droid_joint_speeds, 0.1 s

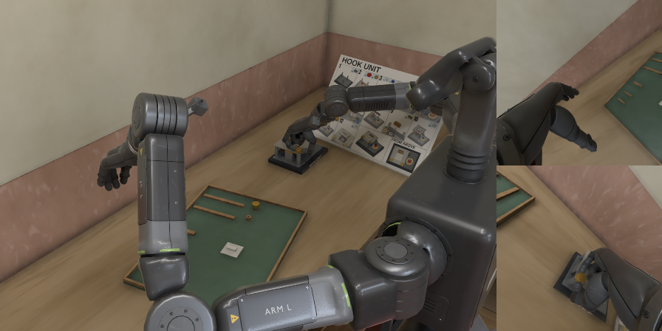R joints 89 63 -93 97 67 -53 35, 547 -323 66, -2 -1 -100, 99 13 -2, 9, tips 17 30 106, 18 65 108, 6 44 63, -10 42 56, -22 42 51. L joints 88 57 -41 101 71 -105 33, 480 333 325, 0 0 -100, -100 0 0, 96, tips 15 12 123, 21 -106 124, 4 -106 125, -13 -107 122, -28 -104 102. Torso joints 288. Base. Camera -126 750 845, 53 -65 -55, -78 -63 -1

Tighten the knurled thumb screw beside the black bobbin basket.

[-0.16, -0.03, 0.24, -0.51, 1.45, 0.08, -2.50, 0.91, 0.000, 0.000, 0.000, 0.000, 0.000, 0.000, 0.000, 0.000, 0.000, 0.000, 0.000, 0.000, 0.000, 0.000, 0.000, 0.00, 0.00, 0.00, 0.00, 0.00, 0.00, 0.00, 0.00, 0.000, 0.000, 0.000, 0.000, 0.000, 0.000, 0.000, 0.000, 0.000, 0.000, 0.000, 0.000, 0.000, 0.000, 0.000, 0.000, 0.000, 0.000, 0.00]
